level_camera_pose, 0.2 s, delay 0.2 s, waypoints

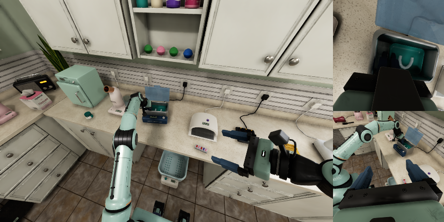R 185 349 177, -69 46 56, 54 -19 82, 94. L -137 636 655, 23 85 47, 97 -21 -10, 13. Camera 707, 0 71 70, 100 0 0
R546587294431546556554481582094 L466659414523585547597479490013

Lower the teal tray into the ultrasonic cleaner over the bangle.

L464652410523585547597479489013
